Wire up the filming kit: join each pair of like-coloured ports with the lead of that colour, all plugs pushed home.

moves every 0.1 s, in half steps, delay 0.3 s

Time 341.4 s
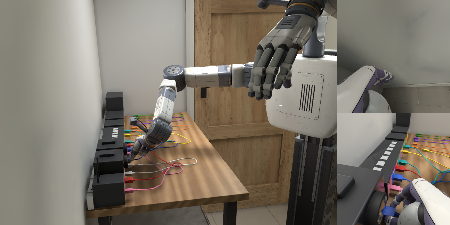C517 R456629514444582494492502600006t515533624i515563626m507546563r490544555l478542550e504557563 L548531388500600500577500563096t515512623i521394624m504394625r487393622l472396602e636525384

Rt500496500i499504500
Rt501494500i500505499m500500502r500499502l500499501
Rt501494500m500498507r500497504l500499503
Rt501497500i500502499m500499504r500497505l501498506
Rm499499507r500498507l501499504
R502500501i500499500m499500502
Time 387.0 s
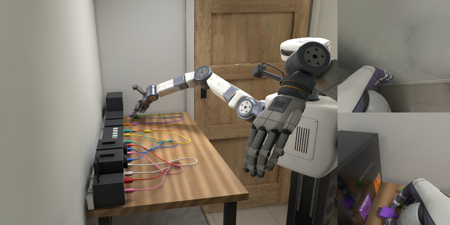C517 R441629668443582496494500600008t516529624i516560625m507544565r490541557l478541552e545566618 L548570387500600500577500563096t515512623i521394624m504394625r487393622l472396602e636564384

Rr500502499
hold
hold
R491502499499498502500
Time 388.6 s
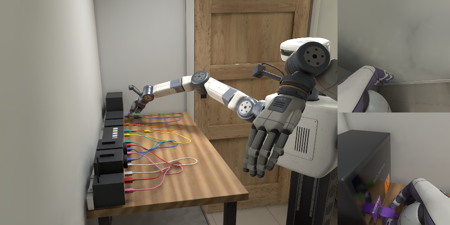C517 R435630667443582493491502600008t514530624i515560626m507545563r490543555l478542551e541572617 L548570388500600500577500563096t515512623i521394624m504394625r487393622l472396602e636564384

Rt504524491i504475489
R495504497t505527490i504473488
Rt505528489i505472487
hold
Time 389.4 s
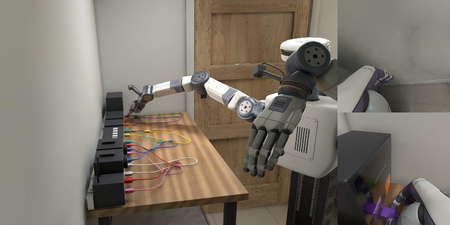C517 R435629667443582494491501600007t514531624i516560625m507545562r490543555l478542551e541573617 L548570388500600500577500563096t515512623i521394624m504394625r487393622l472396602e636564384

R486506492
R486508492t507527489
R485508491497498501500
R483508490
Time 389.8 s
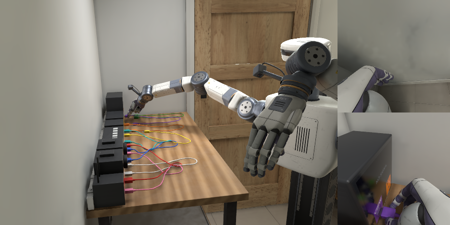C517 R434629667443582494491501600007t513531624i516560625m507545562r490543555l478542551e540573617 L548570388500600500577500563096t515512623i521394624m504394625r487393622l472396602e636564384

R481510489
R481510489
R481510489t509526490
Rt506526490
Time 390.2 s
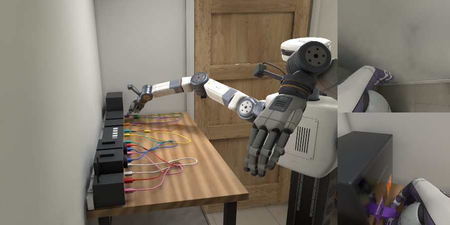C517 R434629667444582494491502600006t513532623i515561626m507545562r490543555l478542551e540574616 L548570388500600500577500563096t515512623i521394624m504394625r487393622l472396602e636564384

hold
R488510493
R491508495
hold
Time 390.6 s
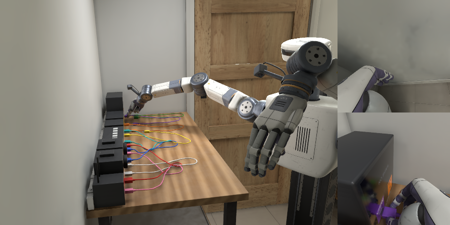C517 R433629666444582494491502600006t512532623i515561626m507545562r490543555l478542551e539575616 L548570388500600500577500563096t515512623i521394624m504394625r487393622l472396602e636564384

L496502500
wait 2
Rt504517494i503480492
Rt501504499i501495499
Rt500498500i500501500
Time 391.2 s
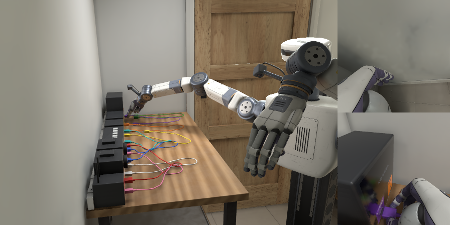C517 R434629667444582493491502600006t511532623i516561626m507545562r490543555l478542551e539574616 L548570388500600500577500564096t515512623i521394624m504394625r487393622l472396602e636564384

R491508495t501496500i500503500
Rt501493500i500506499m500500501r500499501l500500501
Rt503492501i500507499m500499505r500498504l501498503
Rt503496501m499499506l501497504
Ri500502500m499500506r500498506l500499503
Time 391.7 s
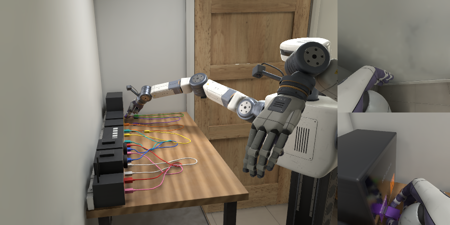C517 R432630666443582493490502600011t511529623i515565626m507545562r490543555l478542551e539575616 L547570388500600500577500564096t515512623i521394624m504394625r487393622l472396602e636564384

Rm499500506r500500504l500500502
R502500501t501500500m500500502r500500503l500500502
Ri500499500m500500502r500500502
R502498501m500500502r500500502l500500502
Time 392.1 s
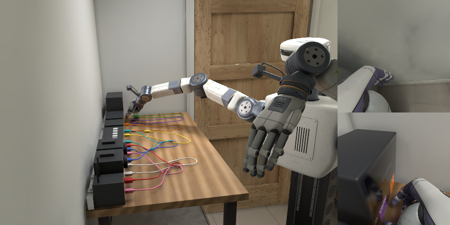C517 R432630666443582493490502600019t514524624i515571625m506544570r490541562l478540555e539575616 L547570388500600500577500563096t515512623i521394624m504394625r487393622l472396602e636564384

Rr500500502
R501500503m500500502r500500502l500500502
Rm500500502
hold
Rl501499501
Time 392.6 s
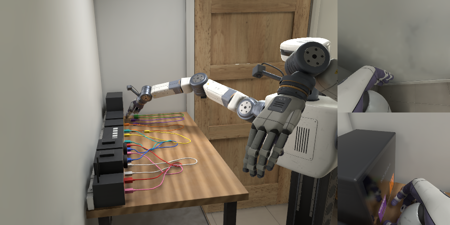C517 R433630666443582493490502600018t515524624i515570625m506544573r490541564l478540557e539575616 L548570388500600500577500563096t515512623i521394624m504394625r487393622l472396602e636564384

Rt500496500i499503500
R505490496t500495500i499504500
R512474488500496500500i500504500
R525454478502492501500
R539446467503488499500
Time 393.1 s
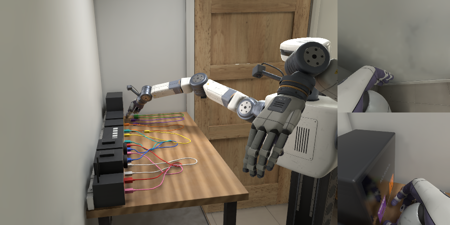C517 R433630666443582493490502600019t515523624i515571625m506543574r490541566l479539559e539575616 L548570388500600500577500563096t515512623i521394624m504394625r487393622l472396602e636564384

R555460451503484499500e570426512
R570488437502480501500e578428510
R569520439500482500500
R559538449500486500500
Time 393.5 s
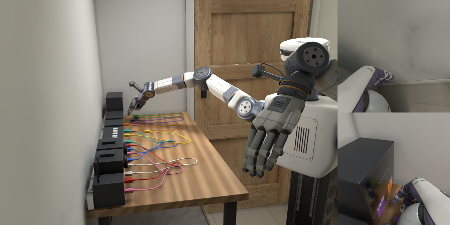C517 R437622662444582491486501599025t515519624i515575625m506544574r490541566l479539559e546565617 L547570388500600500577500563096t515512623i521394624m504394625r487393622l472396602e636564384

R539542463500490500500
R526536476
R514522488
hold
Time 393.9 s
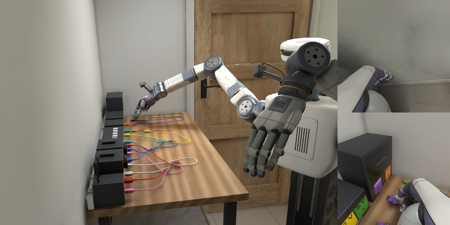C517 R450624650444582486475500597025t515519624i515575625m506544574r490541566l479539559e559553618 L548570388500600500577500564096t515512623i521394624m504394625r487393622l472396602e636564384

R501502498
hold
hold
R481518500500504500500t501505500i500495500
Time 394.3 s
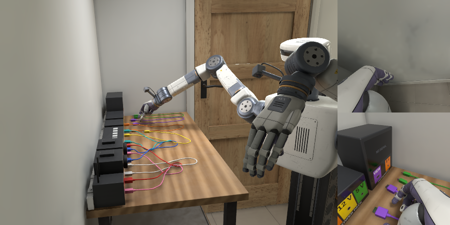C517 R454629647445582484472500596025t515519624i515575625m506544574r490541566l479539559e561553619 L548570388500600500577500563096t515512623i521394624m504394625r487393622l472396602e636564384

R464534502498506499500
R467542501499506497500t500505500
R483532501t500504500i500495500
R497516501
R503506499t500503500i500495500
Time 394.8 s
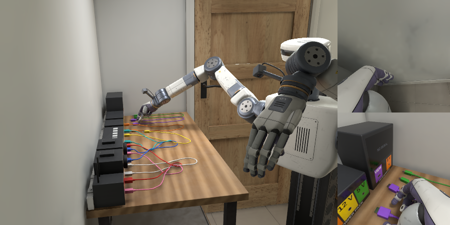C517 R451632647445582485474500597020t515522624i515572625m506544574r490541566l479539559e557556619 L548570388500600500577500563096t515512623i521394624m504394625r487393622l472396602e636564384

Rt499503500i499495500
Rt499503500i500495500
R499506502500500500500t499504500i500494500
Rt499504500i500494500
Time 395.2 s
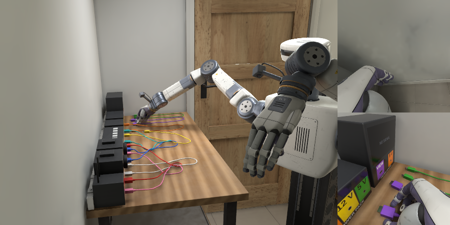C517 R449636647445582486476500597014t516526624i516567625m506544574r490541566l479539559e554559619 L548570388500600500577500563096t515512623i521394624m504394625r487393622l472396602e636564384

R498506499t499504500i500493500
Rt500504499i501493498
Rt501515495i503483493m500500497r500500498l500501498
Rt502526490i505474488r500500497l501500497
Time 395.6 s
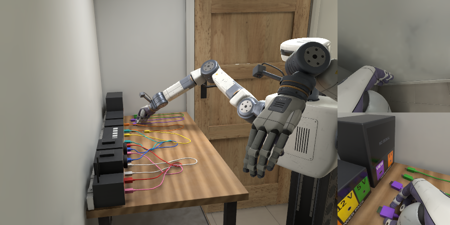C517 R449636647445582486476500597009t516529625i515563626m506544574r490541566l479539559e554559619 L548570387500600500577500563096t515512623i521394624m504394625r487393622l472396602e636564384

Rt502529488i505473487m500500497l501500497
R498498499i505473487m500500497r500500497l501500497
R499482497t502528489m500500497r500500497
R502462492t502525491i504475489m500500497l500500498
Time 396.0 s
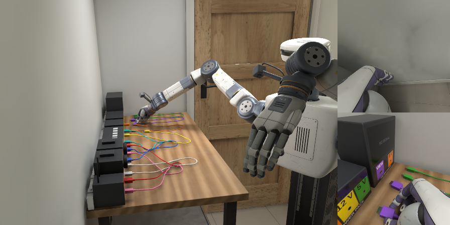C517 R449636647445582486476500597007t516530624i516560625m506544572r490541564l479539558e554559619 L548570388500600500577500563096t515512623i521394624m504394625r487393622l472396602e636564384

R506442483t502517495i502483494m500500497r499500497l500500498
R508440460500502500500t502513497i501487496m500500497l500500498
R511450432500504500500m500500497r500501497l500501498
R514470408500504500500m500500497e518476494
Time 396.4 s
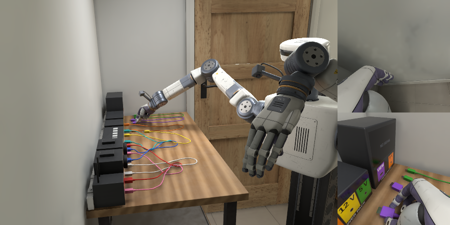C517 R449633647445582486476500597007t515530624i517560625m506544569r491540561l479539555e555557619 L547570388500600500577500563096t515512623i521394624m504394625r487393622l472396602e636564384

R514486396500506500500t503515496i502485495m500500497r500501498l500501499
R515498390500506500500t503518494i502482493m500501498r499501499l500501499
R516502388500506500500t503521493i503480492m500501498
R516502388498506499500t503524491i504477490r500501499l500501499
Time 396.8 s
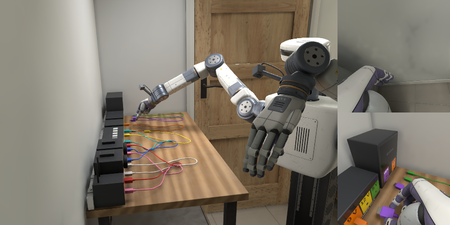C517 R451623634445582488478500598008t515530625i516561626m506544565r490541558l479540552e559550617 L548570388500600500577500563096t515512623i521394624m504394625r487393622l472396602e636564384

R514502387498506499500t503526490i505475489r500501499
R514502387t503529488i504472487
R515504390500504500500i505472487
R511506392500504500500
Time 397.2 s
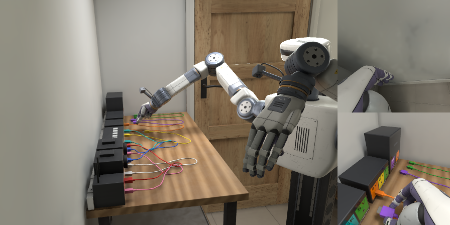C517 R454622612444582490483500599007t516530624i516560626m506545563r490542557l478541551e557549615 L547570388500600500577500563096t515512623i521394624m504394625r487393622l472396602e636564384

R503512402500504500500r500501500
R493520419
R479528443497502501500t503525490i505475489
R473530467t502516495i503483494r500500499
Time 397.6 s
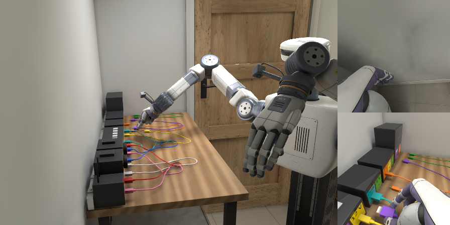C517 R457623589444582493486499599007t516531624i516560626m506545562r490542556l478542551e549552613 L548570388500600500577500563096t515512623i521394624m504394625r487393622l472396602e636564384

R477524484t501512496i502487495
R485516493500500500500t501513496
hold
Ri502487496
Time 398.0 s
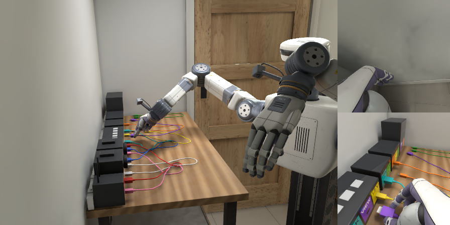C517 R454627576443582493488500599007t516530624i515560626m506545562r490543556l478542551e538563611 L547570388500600500577500563096t515512623i521394624m504394625r487393622l472396602e636564384

hold
hold
R493498500
R484498500500498500500
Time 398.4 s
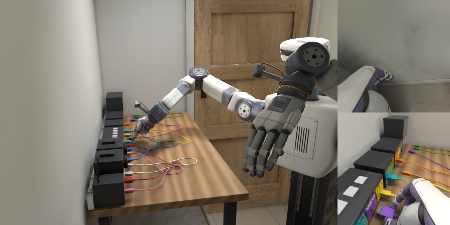C517 R452630576443582493488500599008t516530624i515561625m506545562r490543555l478542551e536566611 L547570388500600500577500563096t515512623i521394624m504394625r487393622l472396602e636564384

R484500500
R489500498
R495498497
R497496498
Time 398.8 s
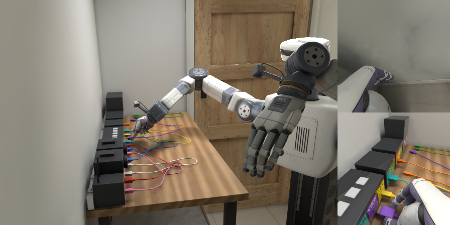C517 R451629576443582493488500599008t516530624i515561626m506545562r490543555l478542551e535566611 L548570388500600500577500563096t515512623i521394624m504394625r487393622l472396602e636564384

R497502501
R497504501
R497502501
R496498500
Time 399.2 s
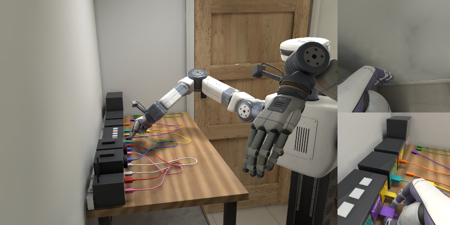C517 R449629575444582492487500599008t516530624i515561626m506545562r490543555l478542551e534568610 L548570388500600500577500563096t515512623i521394624m504394625r487393622l472396602e636564384

R494498499
R494502499t502514496i502485495
Rt503517495i503482493
R496502500t504520494i504479492
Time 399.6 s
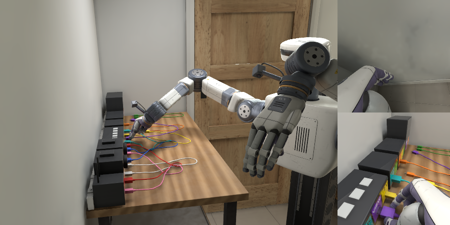C517 R449629575443582492487500599008t515530624i515561626m506545562r490543555l478542551e534568610 L548570388500600500577500563096t515512623i521394624m504394625r487393622l472396602e636564384

Rt504523492i504477490
Rt504526491i505474489
Rt504528489i505472487
R494502499t505528489
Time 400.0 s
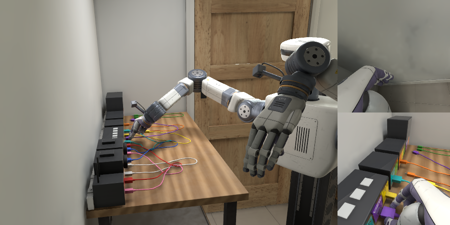C517 R448629575444582492487500599007t515531624i516561625m506545562r490543555l478542551e534569610 L548570388500600500577500563096t515512623i521394624m504394625r487393622l472396602e636564384

R492502498
R490502497
R489502496
R487502494e495520501
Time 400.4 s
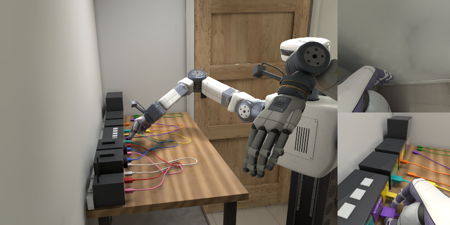C517 R448629575444582493487500599007t514531624i516561625m506545562r490543555l478542551e534569610 L548570388500600500577500563096t515512623i521394624m504394625r487393622l472396602e636564384

R487502494
R486504496
R484504495
R483504494t508527489
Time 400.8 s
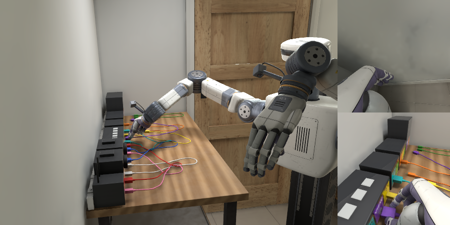C517 R448629575444582493488500599006t514532624i516561625m506545562r490543555l478542551e533571610 L548570388500600500577500563096t515512623i521394624m504394625r487393622l472396602e636564384

R483504494
R483506494t506526490
hold
R487506494
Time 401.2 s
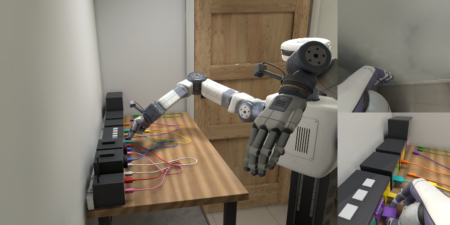C517 R447629575444582493488500599006t512532623i516561626m506545562r490543555l478542551e533572610 L548570388500600500577500563096t515512623i521394624m504394625r487393622l472396602e636564384

R493506496
R495504497
hold
hold
